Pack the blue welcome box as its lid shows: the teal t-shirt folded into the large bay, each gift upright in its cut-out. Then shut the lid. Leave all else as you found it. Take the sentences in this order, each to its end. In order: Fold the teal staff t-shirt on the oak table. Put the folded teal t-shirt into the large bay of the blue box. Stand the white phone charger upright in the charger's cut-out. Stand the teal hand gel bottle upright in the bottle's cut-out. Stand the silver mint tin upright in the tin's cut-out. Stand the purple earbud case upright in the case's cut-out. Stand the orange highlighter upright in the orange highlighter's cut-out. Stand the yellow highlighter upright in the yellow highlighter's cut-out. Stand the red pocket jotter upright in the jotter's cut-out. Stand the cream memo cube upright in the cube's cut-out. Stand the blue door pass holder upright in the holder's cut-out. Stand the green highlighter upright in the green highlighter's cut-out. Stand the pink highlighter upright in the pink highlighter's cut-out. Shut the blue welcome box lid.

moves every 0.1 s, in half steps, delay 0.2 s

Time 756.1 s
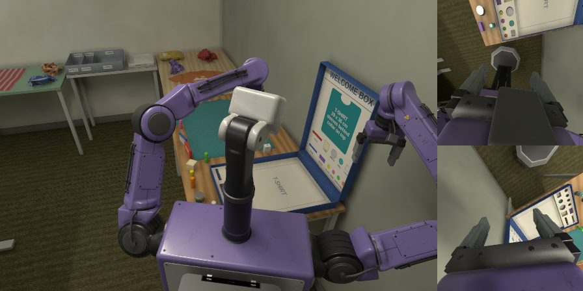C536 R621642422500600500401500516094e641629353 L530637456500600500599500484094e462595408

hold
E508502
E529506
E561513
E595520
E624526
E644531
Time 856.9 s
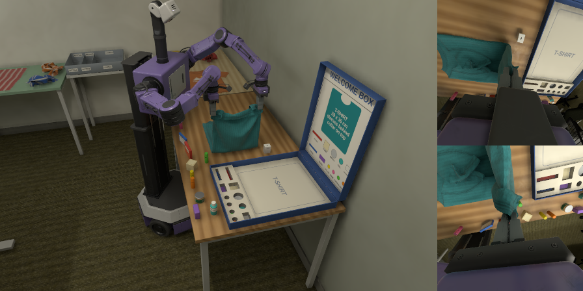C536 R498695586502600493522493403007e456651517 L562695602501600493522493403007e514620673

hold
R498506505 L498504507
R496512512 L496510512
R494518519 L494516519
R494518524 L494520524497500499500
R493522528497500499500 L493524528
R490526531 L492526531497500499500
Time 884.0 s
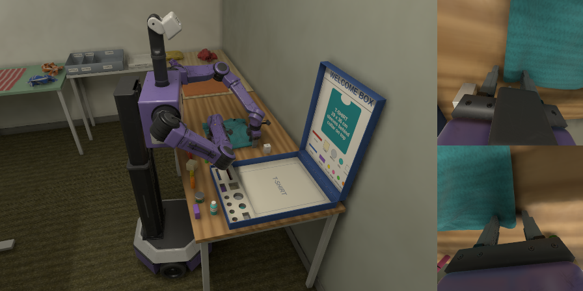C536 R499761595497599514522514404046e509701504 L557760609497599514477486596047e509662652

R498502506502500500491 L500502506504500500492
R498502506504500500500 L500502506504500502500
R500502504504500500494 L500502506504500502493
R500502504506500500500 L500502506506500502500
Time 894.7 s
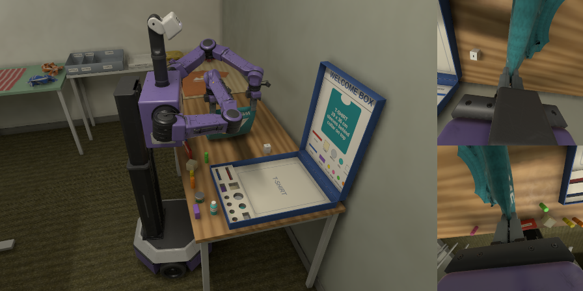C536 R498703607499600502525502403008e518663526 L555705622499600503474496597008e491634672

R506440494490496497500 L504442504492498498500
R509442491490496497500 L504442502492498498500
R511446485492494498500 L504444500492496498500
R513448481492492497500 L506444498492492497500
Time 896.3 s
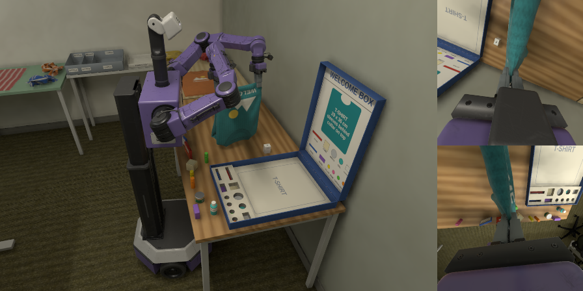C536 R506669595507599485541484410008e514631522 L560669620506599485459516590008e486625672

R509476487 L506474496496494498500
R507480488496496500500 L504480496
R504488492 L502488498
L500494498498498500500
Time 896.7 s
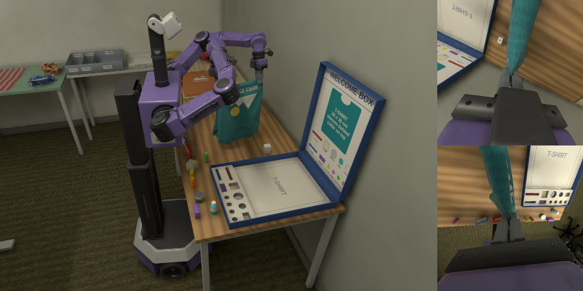C536 R508664593508598484544482412008e512627520 L562664619508598483456519588008e486624671

hold
hold
hold
hold
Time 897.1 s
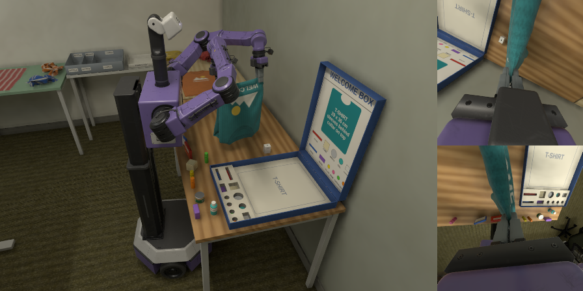C536 R508663592508598483544481413008e512627520 L562663619509598483455519587008e486624671

hold
hold
hold
hold
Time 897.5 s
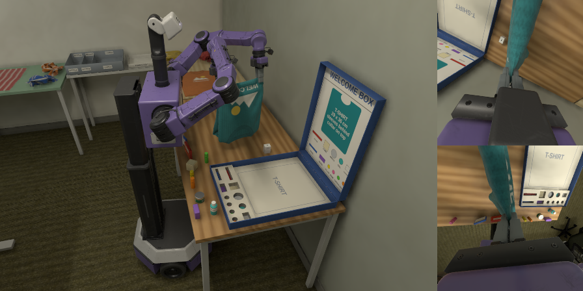C536 R508663592508598483544481413008e512627520 L562663619509598483455519587008e486624671

hold
hold
hold
hold
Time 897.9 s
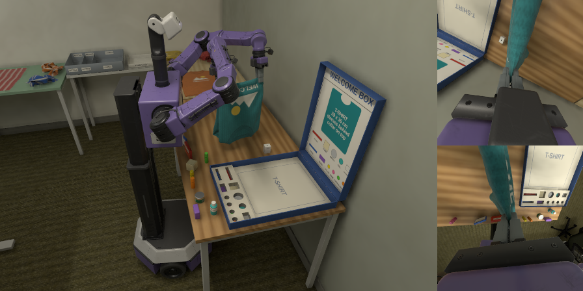C536 R508663592508598483544481413008e512627520 L562663619509598483455519587008e486624671

R506498492500498498500 L502498494500498498500
R513498483498494498500 L507498490498494496500
R520498473496492496500 L509498485496492496500
R524498469496490496500e504496474 L511498483496490496500
R526498468496490496500e504496472 L513498479496490496500
R528498464494490496500e504494468 L513496479494488496500
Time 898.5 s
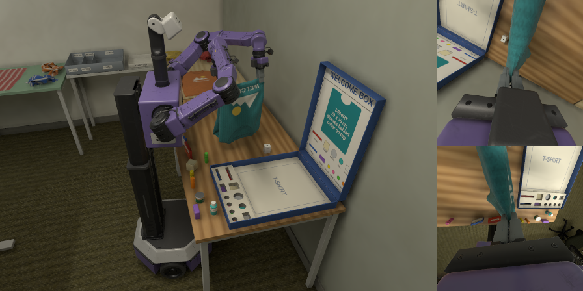C536 R511663588511598482548479415008e512626516 L563663617511598482452522585008e486624670

R531498460494488496500 L515496477494486494500
R535496456494486494500 L516496475492486494500
R537496454494486494500 L518498473492486494500
R539496450492486494500 L518496471492484494500
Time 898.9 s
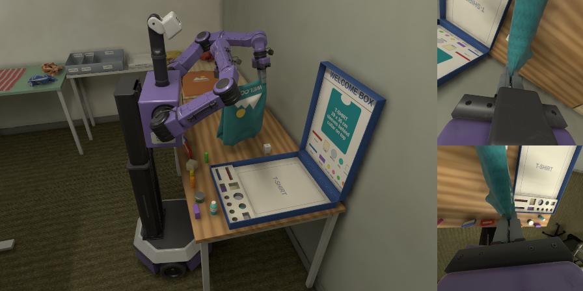C536 R517663582515597480553475419008e513625510 L566663613516597480446526580008e488624669

R541496449492484494500 L520496469493482492500
R543496447492484494500 L522496469493482492500
R546496445493482492500 L522496467493482492500
R548494441493482492500 L522494465493482492500
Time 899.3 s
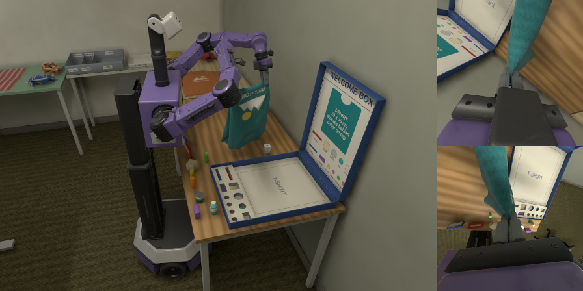C536 R523662574520595478559470425008e513623504 L569662609521595477441531574008e489625668

R548494439491482491500 L522494465493480492500
R550496439491482491500 L524494465491480491500
R552496437491480491500 L524494463491480491500
R554496437491480491500 L526496464491478489500
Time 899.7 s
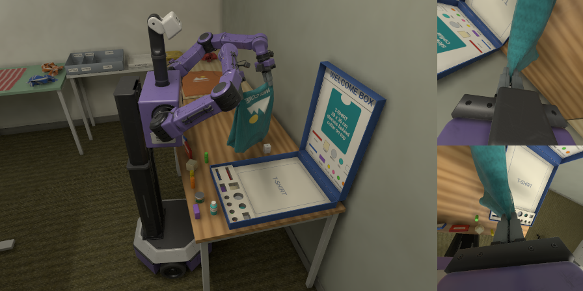C536 R533662562528593476565463434008e510621492 L574661602530592476433538564008e492625666

R554494433491480491500 L526496462491478489500
R554494433491478491500 L526496462491478489500
R554494431491478489500 L527494460489478489500
R556494431491478489500 L526494462489476489500
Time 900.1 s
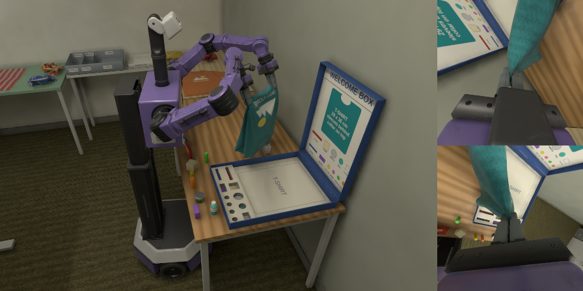C536 R543661550536590475571456445008e508620482 L578661595538589475428545553008e494625662

R558494432491478489500 L524494461491476489500
R560494434491478489500 L524496461493476490500
R564498438493478490500 L524498461495478488500
R568500442495476488500 L524500463495478486500
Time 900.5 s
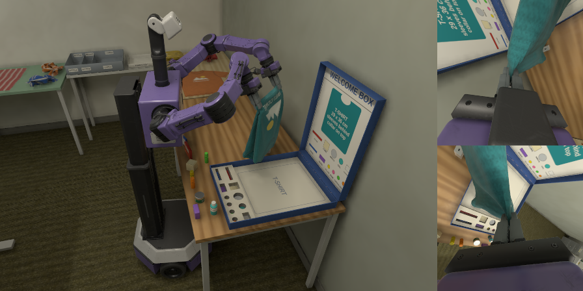C536 R553660538545586476575449458008e504622472 L583660588547585477424553539008e497624658

R572502446495476486500e489538449 L522502463497478486500
R573500451497474484500 L520502465497476486500
R573500451497476484500 L520502465497476486500
R573502451497474484500 L520502465497476486500
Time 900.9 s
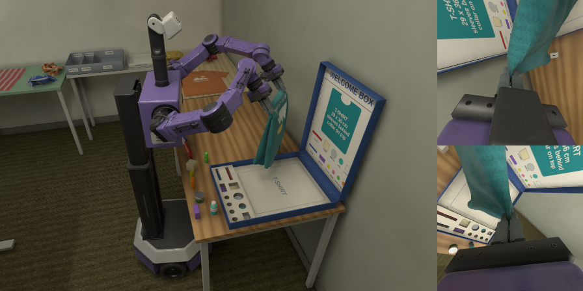C536 R566660528555581481576442471008e502628463 L587660582557580482425560527008e499623652

R573504453497476484500 L520502463497478486500
R573502455497474484500 L520500465497478486500
R571502454497476484500 L520500467497478486500
R571500454497476484500 L518502469499478486500
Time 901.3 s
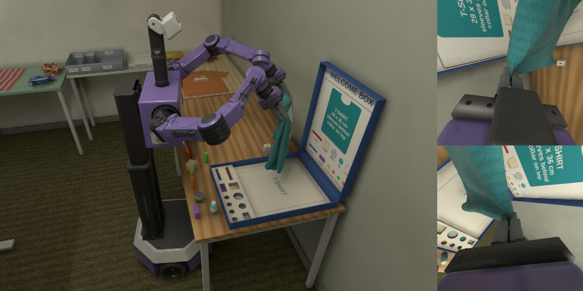C536 R578661521564576488574435482008e500633457 L591661576564576488426565517008e500622647

R567502456499476486500 L518502469499478486500
R565500458499478486500 L516500469497480488500
R563500460499478486500 L516500469497480488500
R563500460497478486500 L516502471497480488500
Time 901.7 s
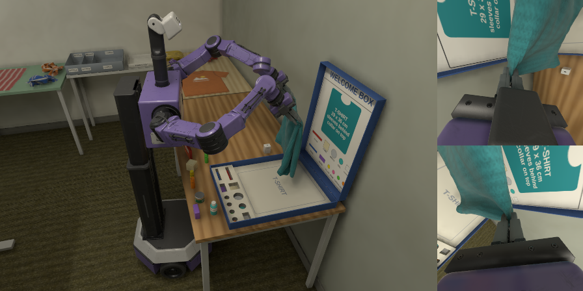C536 R592661512572570498569428495008e498640451 L595661570572569498431572505008e503621637

R561504462497478486500 L518504473499480488500
R558506466499480486500 L518504473499482488500
R554510471499482488500 L520508475499484488500
R554512475501486488500 L522510475499486488500
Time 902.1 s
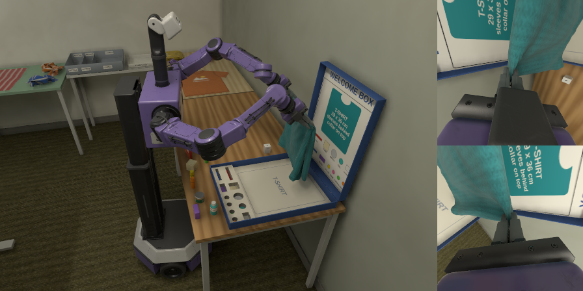C536 R603662505577564507563423505007e497644449 L598662564576564506436577496008e504622627

R549514479501488488500 L525514480501486488500
R547518483501490486500 L527516482501488488500
R543518485503492488500 L527518482501490488500
R541518487503494488500 L525520484501492488500
